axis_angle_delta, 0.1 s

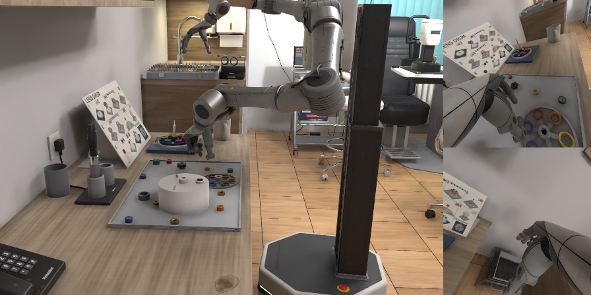R 633 -295 380, 0 0 -100, 100 -8 0, 104, tips 9 -10 133, 25 112 135, 7 113 135, -11 113 131. L 439 396 92, -15 -13 -98, -76 65 4, 18, tips 16 -25 122, 18 -72 123, 7 -47 79, -11 -43 71. Base. Camera 118 1794 574, 18 -94 -30, -98 -19 1

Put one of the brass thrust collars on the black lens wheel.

right position: 0.0 0.0 0.0; rotation: -0.98 0.07 -0.21 0.1
left position: -3.2 4.5 -1.4; rotation: -0.09 0.38 -0.92 2.7; gripper: 1.8; thumb: 0.1 -0.1 0.1; index: 0.0 -0.3 0.1; middle: 0.0 0.1 0.1; ring: 0.0 0.0 0.1
